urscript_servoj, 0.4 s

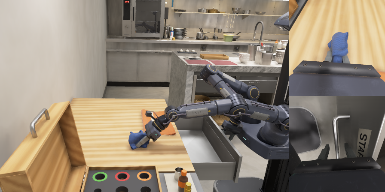R joints -11 67 44 133 -103 69 46, 282 13 733, 34 0 -94, 94 0 34, 50. L joints 6 70 7 28 -33 35 8, 848 277 870, 72 5 -69, 7 -100 0, 23. Torso joints 425. Base. Camera 912 1321 1485, -8 -94 -33, -100 7 3
servoj([-0.1999, 1.1740, 0.7603, 2.3209, -1.7938, 1.2058, 0.8101]) # right
rq_move(140) # right
servoj([0.0981, 1.2275, 0.1290, 0.4905, -0.5803, 0.6191, 0.1446]) # left
rq_move(203) # left
set_torso([0.425])
set_base([0.000, 0.000, 0.0000])

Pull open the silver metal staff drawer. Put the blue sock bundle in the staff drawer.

servoj([-0.1871, 1.1086, 0.8241, 2.3200, -1.6772, 1.1922, 0.7388]) # right
servoj([0.0983, 1.2297, 0.1292, 0.4908, -0.5793, 0.6213, 0.1456]) # left
rq_move(225) # left
set_base([0.000, 0.000, 0.0001])
